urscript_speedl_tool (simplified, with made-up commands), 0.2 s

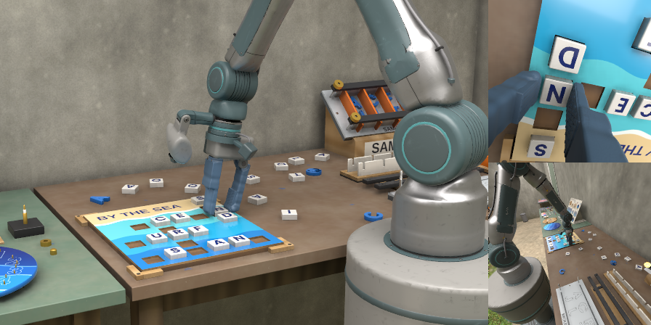R -62 500 1515, -16 98 -9, -87 -18 -46, 32. Base. Camera 528, 0 26 97, 100 0 0

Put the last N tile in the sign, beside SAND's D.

speedl(in_tool([-0.013, -0.003, -0.059, 0.00, 0.00, -0.02]), a=5)
rq_move(164)
set_base([0.000, 0.000, 0.00])
